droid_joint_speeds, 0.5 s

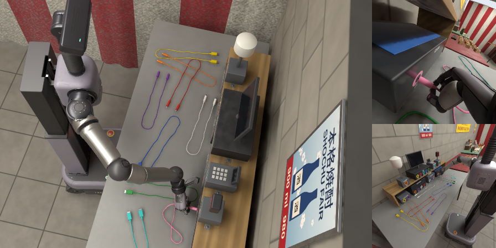R joints 86 58 52 78 44 62 -17, 530 -459 28, 47 -11 -87, -22 -97 0, 0, tips 14 35 89, 16 42 91, 6 38 53, -8 36 47. Torso joints 797. Base. Camera 386 -857 1816, 7 42 -91, 100 0 7

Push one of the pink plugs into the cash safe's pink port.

[0.00, -0.01, 0.01, 0.00, 0.00, 0.01, -0.01, 1.00, 0.000, 0.000, 0.000, 0.000, 0.000, 0.000, 0.000, 0.000, 0.000, 0.000, 0.000, 0.000, 0.000, 0.000, 0.000, 0.000]
